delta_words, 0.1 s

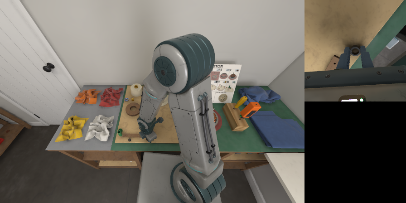R -27 683 272, 0 100 0, 60 0 -80, 23. Base. Camera 716, 0 77 64, 100 0 0

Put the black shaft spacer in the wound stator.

R right 3 up 27 near 1 tipaway 0 close 5 B500500500
